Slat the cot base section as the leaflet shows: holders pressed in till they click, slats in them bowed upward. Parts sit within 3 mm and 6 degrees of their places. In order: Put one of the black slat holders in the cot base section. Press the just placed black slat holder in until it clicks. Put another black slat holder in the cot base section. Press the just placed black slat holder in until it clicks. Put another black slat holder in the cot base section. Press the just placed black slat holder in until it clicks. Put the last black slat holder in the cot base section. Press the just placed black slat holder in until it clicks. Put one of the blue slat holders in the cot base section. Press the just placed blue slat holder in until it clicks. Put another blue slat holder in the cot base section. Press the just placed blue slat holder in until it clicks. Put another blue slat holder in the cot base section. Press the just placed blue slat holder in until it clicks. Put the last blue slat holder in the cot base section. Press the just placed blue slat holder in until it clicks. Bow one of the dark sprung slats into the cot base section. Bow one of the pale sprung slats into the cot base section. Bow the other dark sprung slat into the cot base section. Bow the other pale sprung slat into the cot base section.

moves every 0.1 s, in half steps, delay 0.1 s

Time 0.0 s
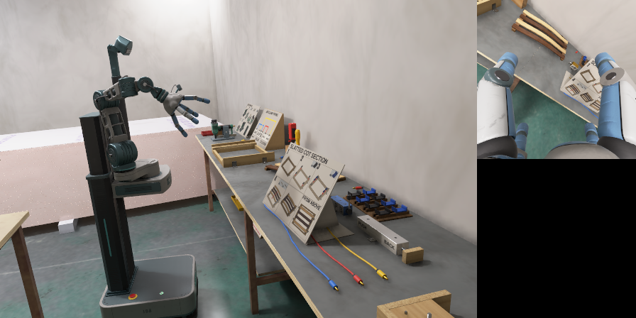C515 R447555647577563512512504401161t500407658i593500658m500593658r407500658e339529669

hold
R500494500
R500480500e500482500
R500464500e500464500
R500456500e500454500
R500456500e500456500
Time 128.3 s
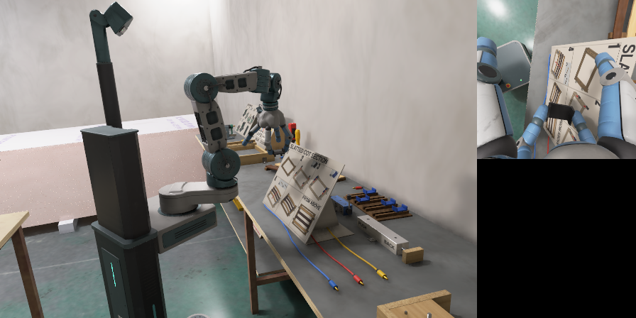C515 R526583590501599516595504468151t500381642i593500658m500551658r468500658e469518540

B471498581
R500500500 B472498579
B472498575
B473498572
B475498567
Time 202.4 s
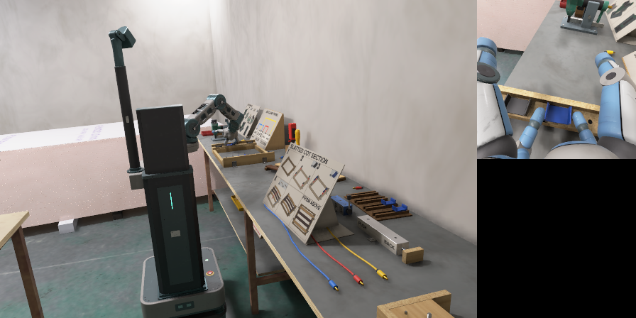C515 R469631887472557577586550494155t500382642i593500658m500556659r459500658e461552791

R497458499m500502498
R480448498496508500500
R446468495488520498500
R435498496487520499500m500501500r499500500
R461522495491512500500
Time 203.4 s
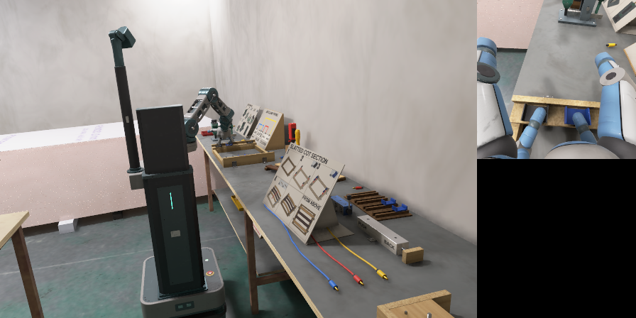C515 R460630885482563576585549480154t500382642i593500658m500555657r459500658e450541792

R494524501m500508502
Rm500510502
Rm500511501r499500500
Rm500513501r498500500
R494518501m500515501
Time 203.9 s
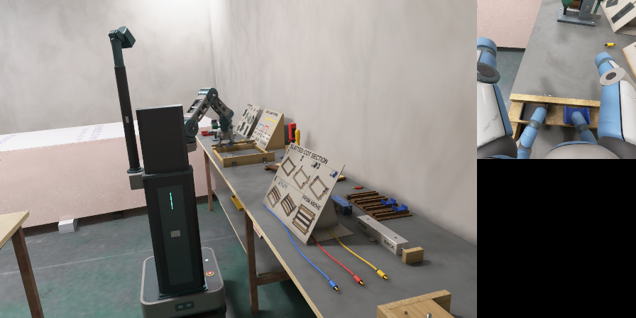C515 R460631885483563576586547480153t500382642i593500658m500553657r460500657e450542792

R494502501m500516500r497500500
R496480500m500517500r497500501
R498456501m500517500r499500501
R497436499m500509500r501500500
R479424492498494501500m500494501
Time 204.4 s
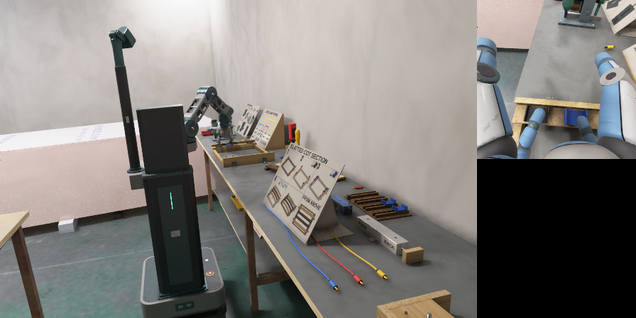C515 R460625885482563575585549479161t500382642i593500658m500570657r457500658e448539790

R461418484495486498500m500489501e473456462
R444416476494480496500m500489500r501500500
R434418470491478495500
R426422469489476494500
R424424470491474493500
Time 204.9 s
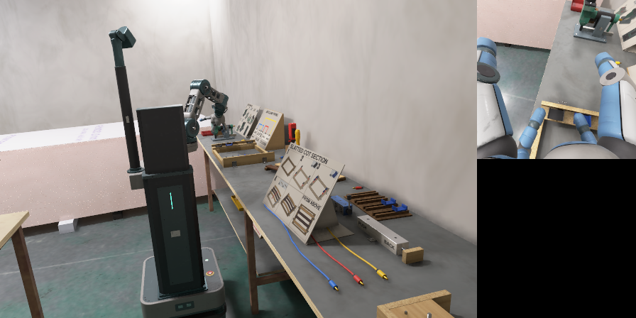C515 R447604879474568569589545489159t500382642i593500658m500559657r459500658e440528781

R425424467491474493500m500499500
R425424467491474493500
R423422468490474491500
R425424467490474491500
R424424465492474491500
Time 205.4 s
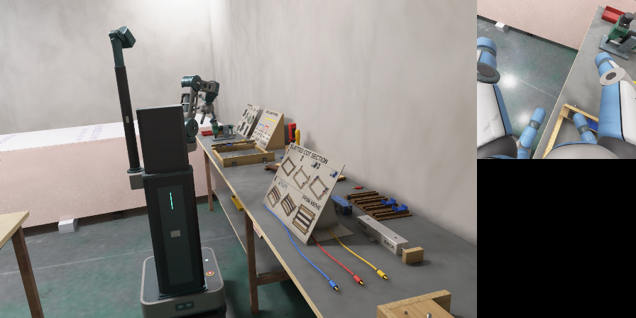C515 R427584870465575556592538506158t500382642i593500658m500558657r459500658e429521772

R427426466492476492500
R435434471493478494500
R447446477493482494500
R460462483496486495500
R471474489497490497500
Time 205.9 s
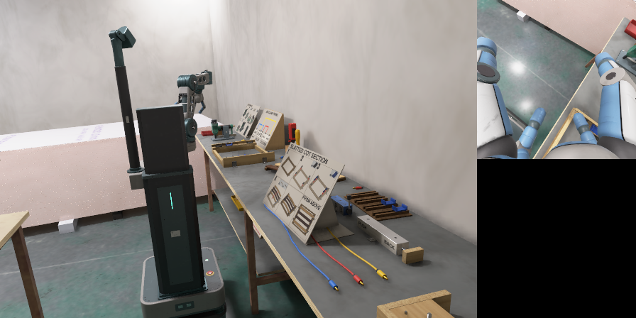C515 R411567863461581545592532521158t500382642i593500658m500558657r459500658e423519770

R484486494
hold
R498500501500498500500
R500500500
hold
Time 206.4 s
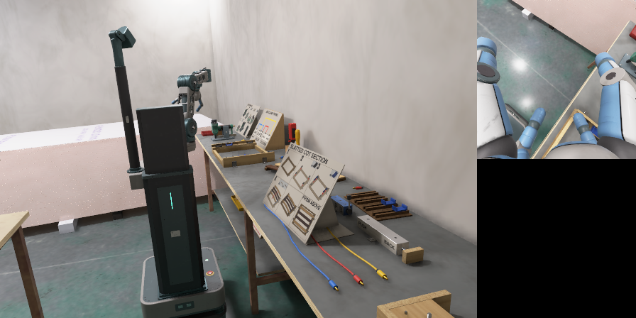C515 R408565861461582543592532524158t500382642i593500658m500558657r459500658e423519771

B498500500
B494500500
B487500501
B480500502
B473500503
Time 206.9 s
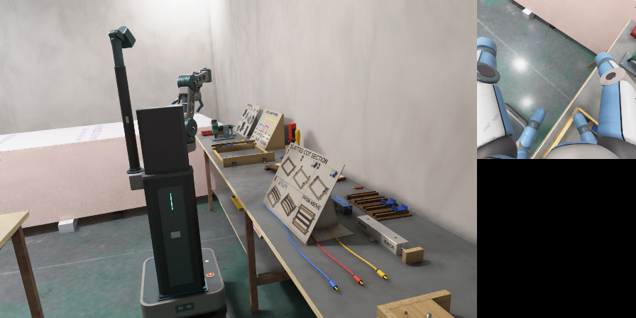C515 R409565858461582542592532524158t500382642i593500658m500558657r459500658e424519769

B466500504
B460500505
B454500505
B449500505
B445500505
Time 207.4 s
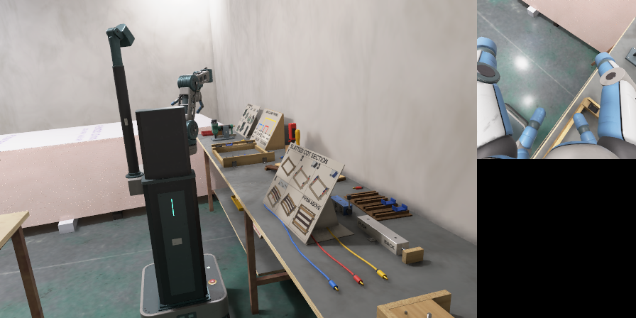C515 R411565837460582542591532525158t500382642i593500658m500558657r459500658e427519750

B440499506
B436499506
B434500504
B432500504
B429499506
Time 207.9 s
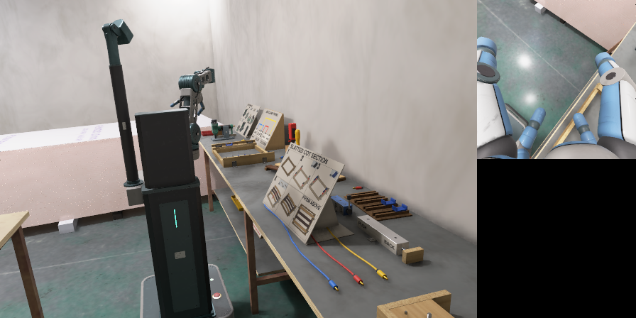C515 R417565804459582541591532527158t500382642i593500658m500558657r459500658e434519718

B428499507
B428500505
B429500505
B430499506
B432499507
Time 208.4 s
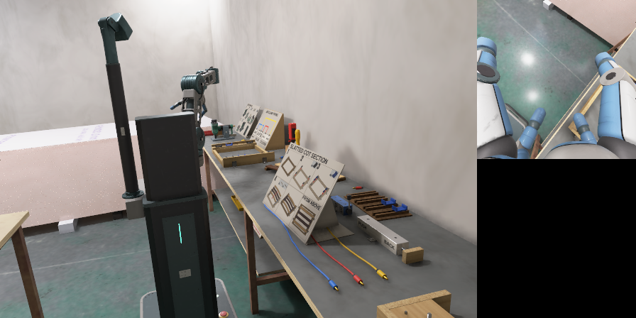C515 R424565766458581540590532529158t500382642i593500658m500558657r459500658e443519681

B434500505
B438500504
B442500505
B446500505
B450500504
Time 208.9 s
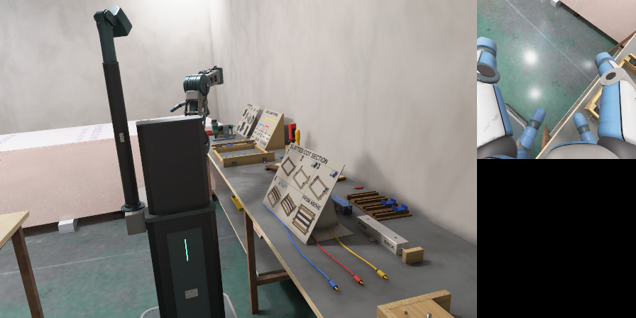C515 R430565733458581539590532531158t500382642i593500658m500558657r459500658e452519648

B456500504
B462500504
R499502503 B469500503
B475500502
B481500501
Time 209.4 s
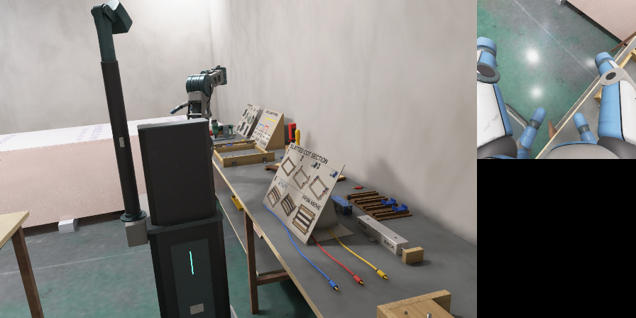C515 R435565713457581539589532532158t500382642i593500658m500558657r459500658e458519626

B488500501
hold
B497500494
B493500484
B486500472
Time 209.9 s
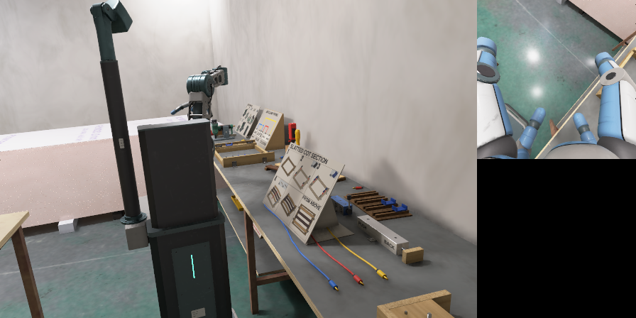C515 R437565709457582539589532531158t500382642i593500658m500558657r459500658e459519620

R505498496 B481500462
B476501453
B471501444
B467502438
R501498497 B464502432
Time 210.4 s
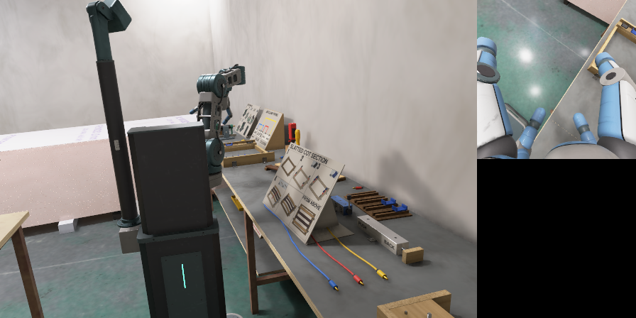C515 R467565693465582546593532516158t500382642i593500658m500558657r459500658e472520605

B461502427
R502500499 B459503424
B458503421
B458503422
B459503424
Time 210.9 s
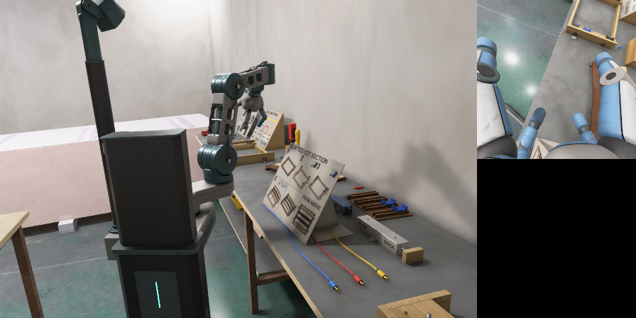C515 R510565657479581554594532489158t500382642i593500658m500558657r459500658e490520572

B461503426
B463503430
B465502437
B469502444
R498498503 B474502452
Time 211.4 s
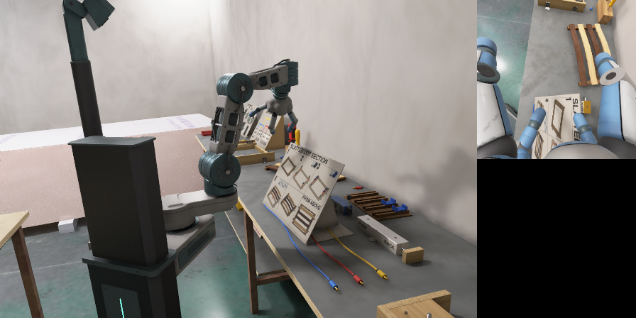C515 R538565613494581558588532464158t500382642i593500658m500558657r459500658e497520536

B479501460
R498502504 B484501472
B489501481
B495501491
R498500504
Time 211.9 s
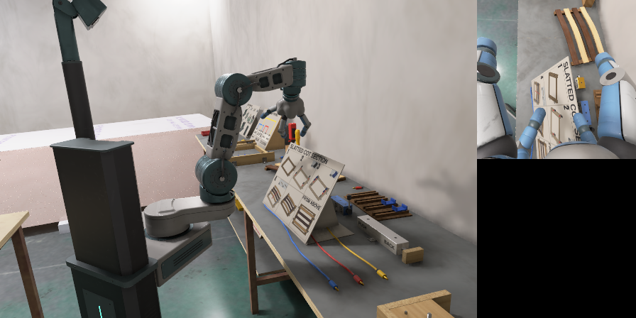C515 R547565592501581558583532454158t500382642i593500658m500558657r459500658e496519517

R498500504
hold
hold
hold
hold
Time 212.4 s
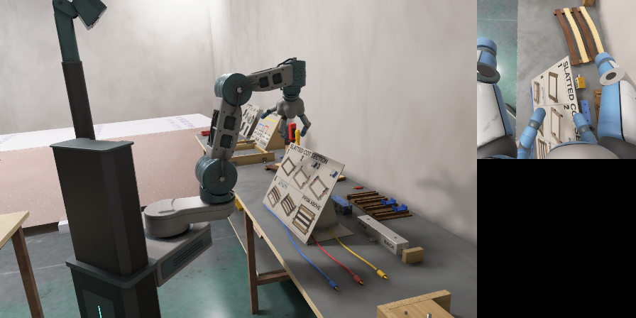C515 R547565592501582558583532454158t500382642i593500658m500558657r459500658e495519517

hold
B501500498
B503500492
B507500481
B511500468
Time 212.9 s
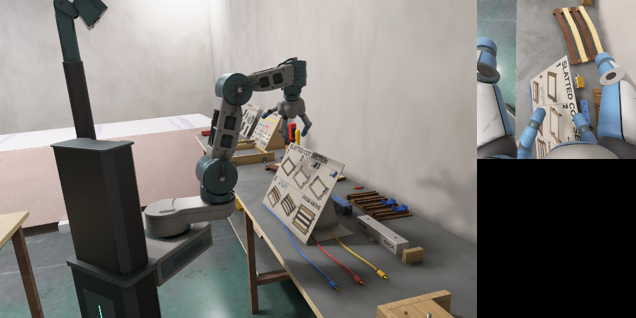C515 R548565591502582558582532453158t500382642i593500658m500558657r459500658e496519517

R503500499 B515499456
B519499446
R503500497 B522499439
B525498431
B527498424
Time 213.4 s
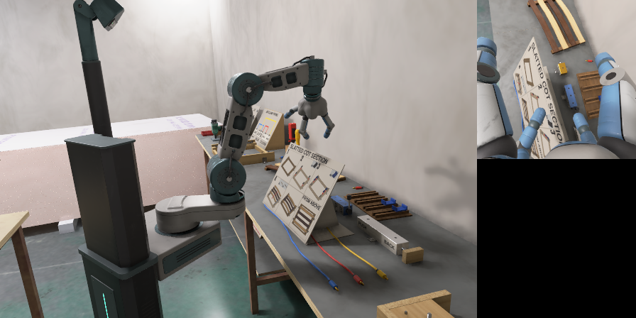C515 R570565576512582557573532439158t500382642i593500658m500558657r459500658e505519513

B529498421
B530497419
R500500500 B530497417
B529497419
B528497424
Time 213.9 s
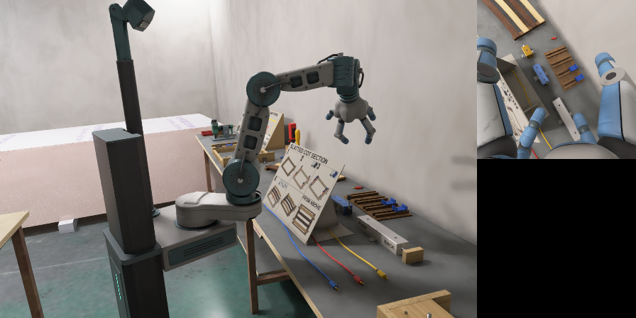C515 R600565543528582551552532421158t500382642i593500658m500558657r459500658e518520502

B527497429
B525498436
B522498444
R499500502 B518498452
B515498462
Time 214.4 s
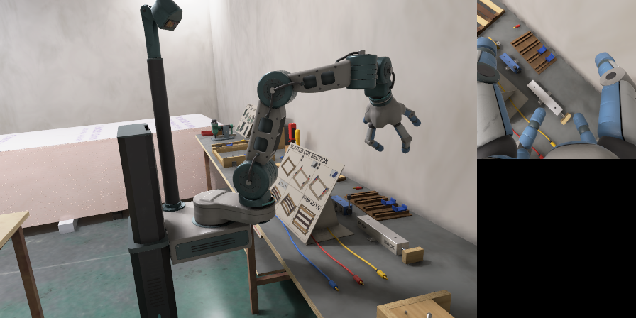C515 R616565510540582542530532410158t500382642i593500658m500558657r459500658e527520490

B511499474
B506499485
R500498504
R499498503
hold
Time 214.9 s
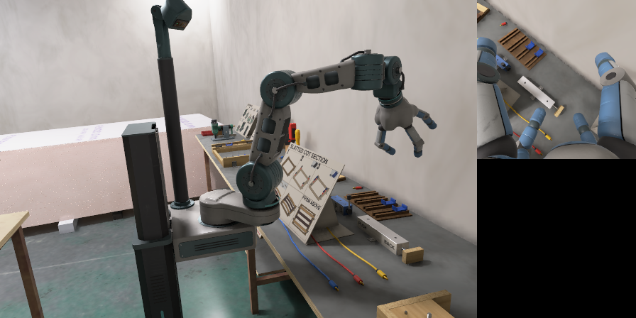C515 R619565500543581539524532408158t500382642i593500658m500558657r459500658e529519485

hold
hold
hold
R509518525496490502500 B500500500
R518538551492480506500
R526556576488472507500
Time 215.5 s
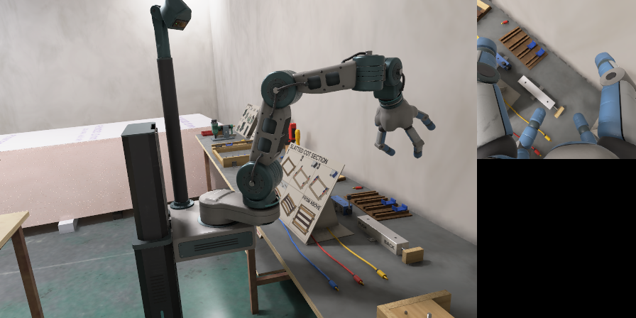C515 R620568504540583540528531409158t500382642i593500658m500558657r459500658e530520486

R530560583487470506500
R527564587487468506500
R527564588485466506500
R530566589485466505500
R530566589485466505500
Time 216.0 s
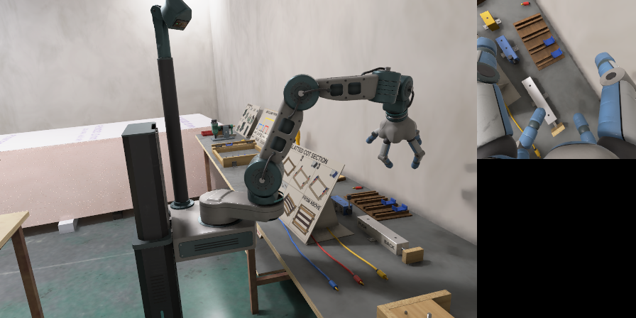C515 R627584526523589539552522418158t500382642i593500658m500558657r459500658e544523495

R527564588484468503500
R528566586484468503500
R527566587483466501500
R529566588485466500500
R527566588485466500500
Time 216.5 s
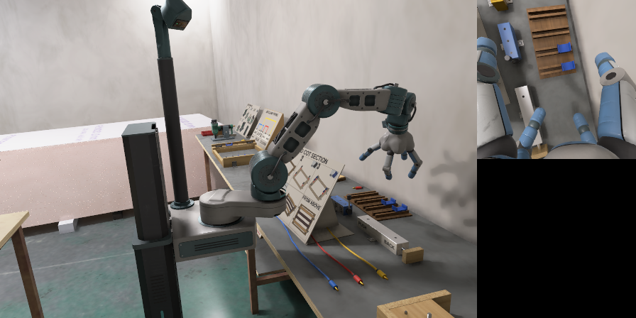C515 R633602548509595530575514435158t500382642i593500658m500558657r459500658e560532510

R528568586484466498500
R528570586484466498500
R526570580484468498500
R521566558488478497500e528558553
R513558536494488496500
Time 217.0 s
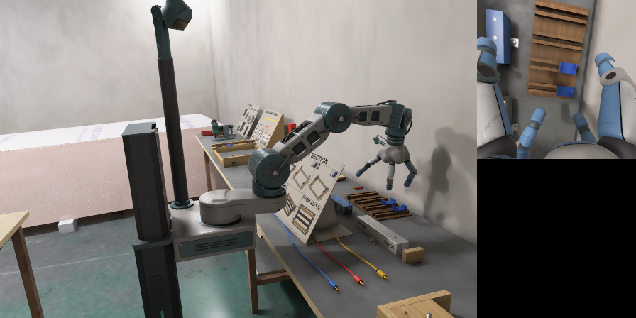C515 R640621570501598518591507459158t500382642i593500658m500558657r459500658e574547530

R507544512498494496500
R503530503499498498500
R503516501
hold
hold
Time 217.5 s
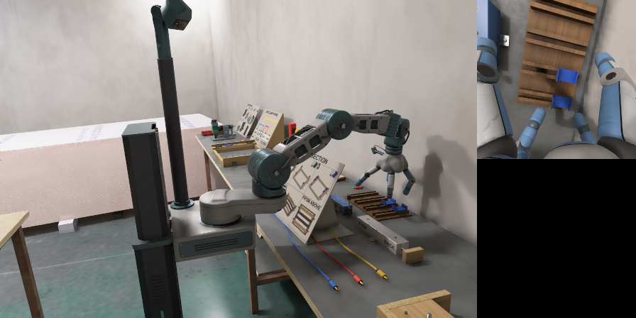C515 R641630573501599516593505463158t500382642i593500658m500558657r459500658e576554534

hold
R506514499
R513530499
R515540500500502500500
R512538502
R507534501
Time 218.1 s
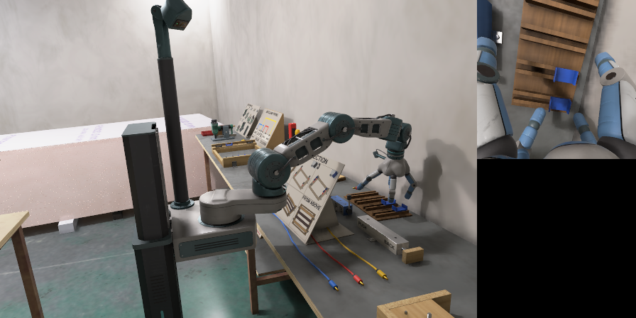C515 R643635573501599516593505463158t500382642i593500658m500558657r459500658e578558535

R504532498
R502528499
R500520500
R498510501
R500504500
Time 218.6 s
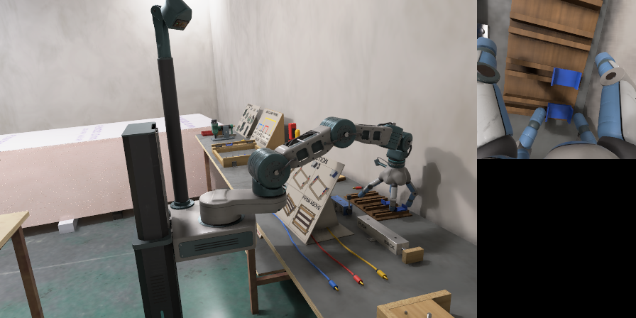C515 R644643573501599516592505462158t500382642i593500658m500558657r459500658e579561535

hold
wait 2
Rm500489500r509500500
hold
Rr507500500
Rm500493500r506500499
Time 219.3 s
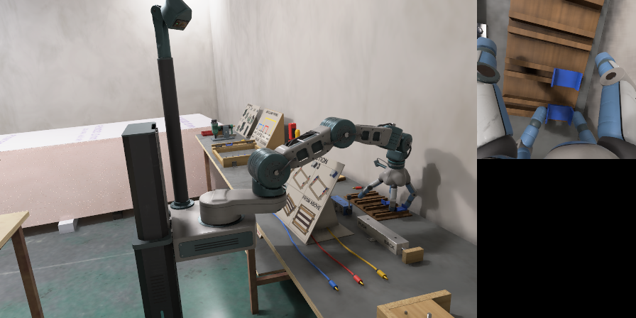C515 R644643573502599516592505462151t500382642i593500658m500552658r463500658e579562535

Rm500490499r509500498
Rm500487499r513500497
Rm500485498r516500496
Rm500482497r517500495
Rm500481496r517500494
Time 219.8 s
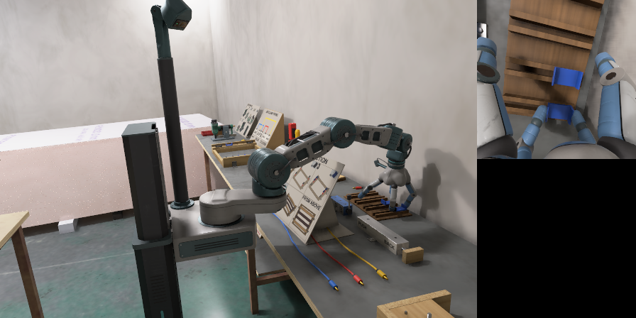C515 R644643573502599516592505462150t500382642i593500658m500550658r466500658e579562535

hold
hold
R500480500
R500456500
R500430500
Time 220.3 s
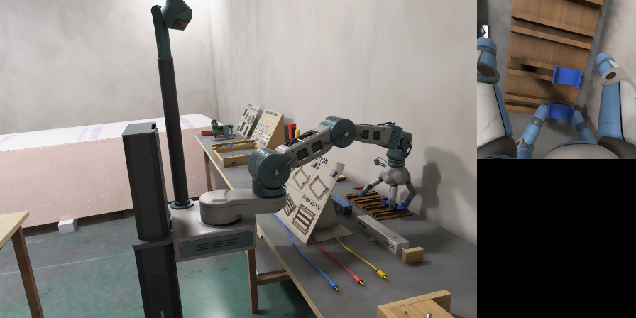C515 R644641573502599516592505462150t500382642i593500658m500551658r467500658e579561535

R498418496
R497412477500506500500
R496414451500512500500
R493422418500518500500e482454444
R489436394501524502500
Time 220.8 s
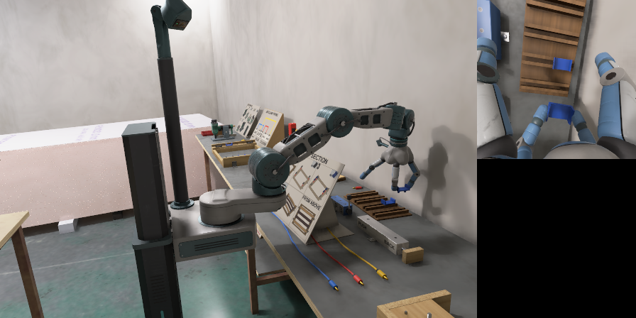C515 R644619567504599516590504457150t500382642i593500658m500551658r468500658e576552532

R484444378501528502500
R479446376501530502500
R472446381499530503500
R470448380498530501500
R465450380500530500500
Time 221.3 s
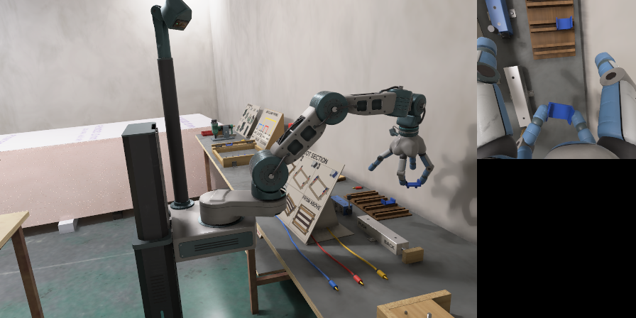C515 R639604535507599515576504435150t500382642i593500658m500551658r468500658e567538514

R460450382501530502500
R454452385499532503500
R449454387499532503500e441468445
R443454388500534500500e439470446
R438454387500534500500
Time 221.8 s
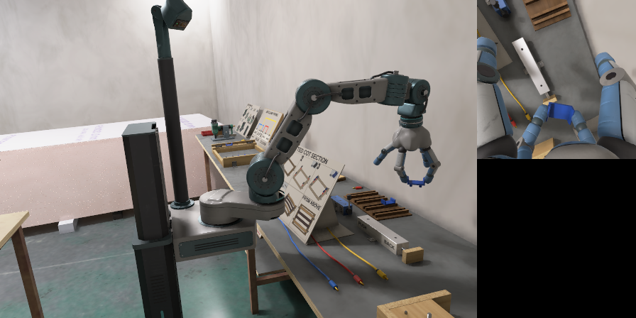C515 R628591505511599512554504416150t500382642i593500658m500551658r468500658e552527498

R432458394501534502500
R428458398499534503500
R423460398499536503500
R418462402501536502500
R412466407501536502500
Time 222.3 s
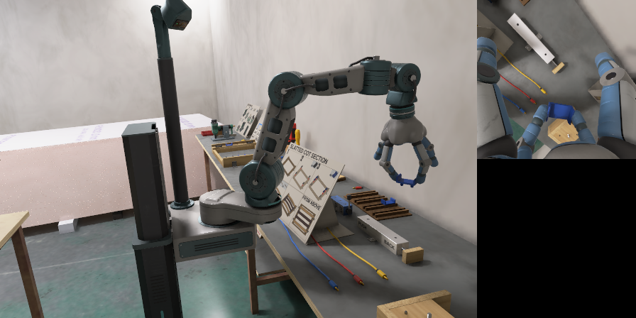C515 R609580477515599508525505403150t500382642i593500658m500551658r468500658e534521488

R406468410501536502500
R401470417501538502500
R396474421501540502500
R390476428501540502500
R389480435501540502500
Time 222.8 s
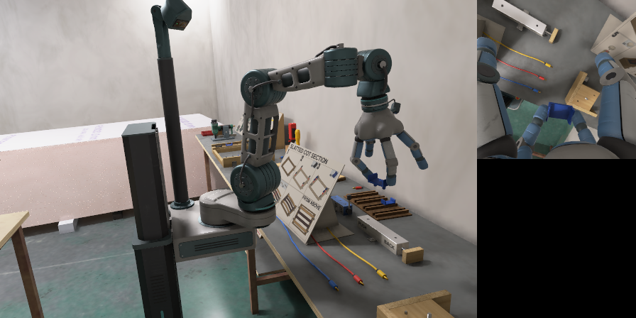C515 R584571454517598503490505401150t500382642i593500658m500551658r468500658e517518482

R402486449501536502500
R421492464501528502500
R446494476501520502500
R464498483501514502500
R481500491
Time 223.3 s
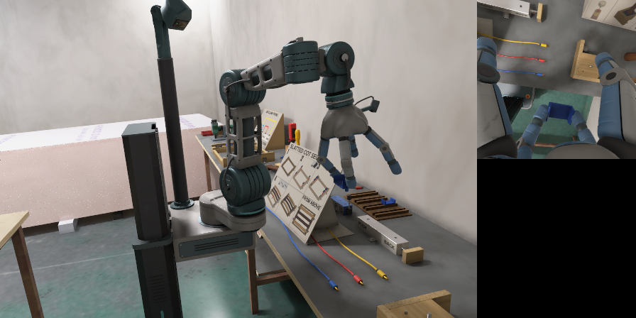C515 R562568443517598499464505407150t500382642i593500658m500551658r468500658e503517480

hold
hold
hold
hold
hold
B499500504
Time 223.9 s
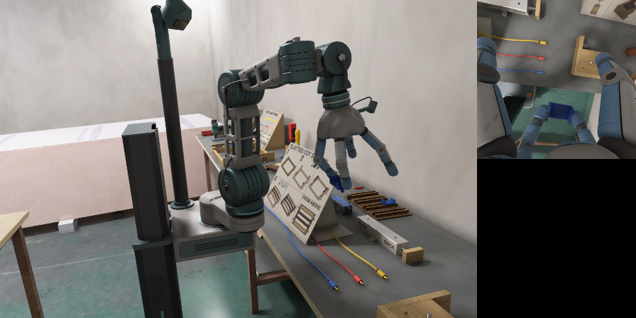C515 R561568443517599499463505407151t500382642i593500658m500551658r468500658e502517479

B496500511
B493500520
B491500528
R501500502 B489500535
B486499542
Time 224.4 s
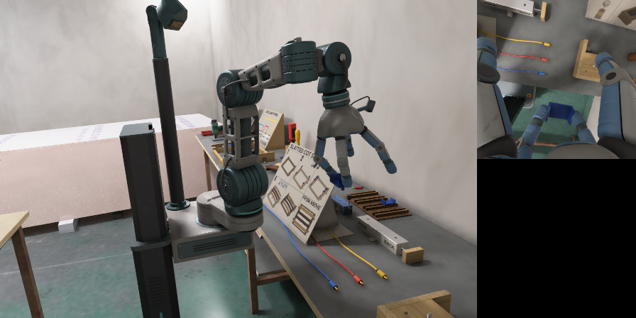C515 R562568447517599500468505406151t500382642i593500658m500551658r468500658e501517480

B484499548
B482499554
R501500502 B480499559
B478499565
B477498570
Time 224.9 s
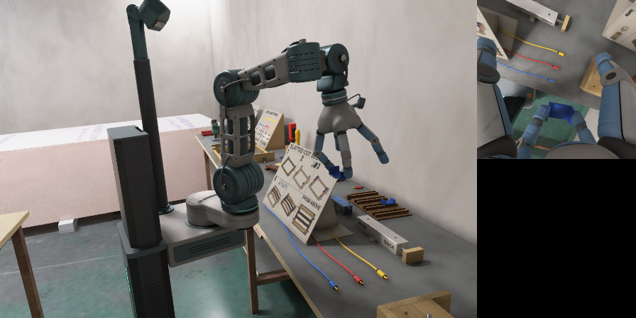C515 R565568465516599503486505401151t500382642i593500658m500551658r468500658e498517486

B475498574
B474498576
B473498578
B473498581
B473498582
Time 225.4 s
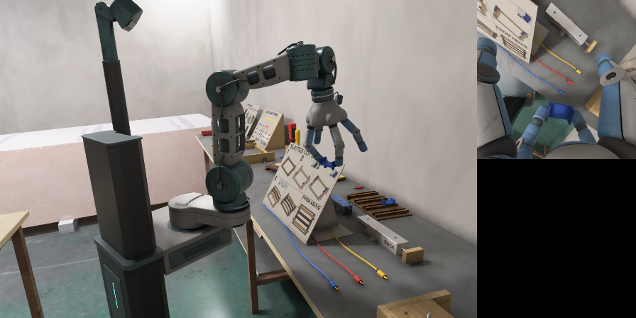C515 R562568491515599507515505401151t500382642i593500658m500551658r468500658e492517492

B473498582
B473498581
B473498580
B473498578
B475498575
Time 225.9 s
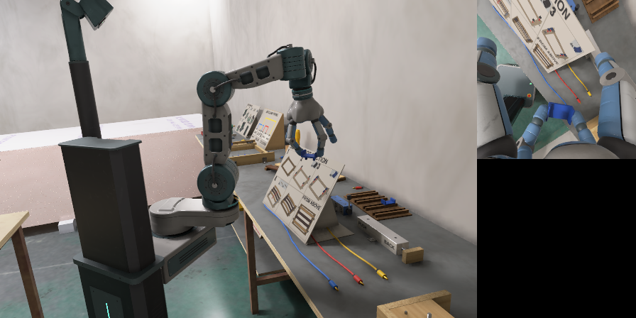C515 R551568517512599511545505411151t500382642i593500658m500551658r468500658e484517497

B476498571
B477498567
B479498562
B481498557
R502500501 B483499550
